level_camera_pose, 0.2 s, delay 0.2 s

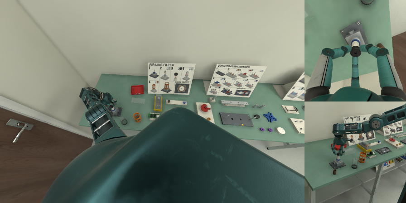R -345 752 390, 0 100 0, -87 0 -50, 26, tips 0 -20 152, 19 11 152, -19 11 152. Base. Camera 1718, 0 87 50, 100 0 0
R414688347500600500413500450026t500500500i500500500m500500500 B500500500

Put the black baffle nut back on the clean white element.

R414688347497600495432494427033t500497500i504503500m496502500
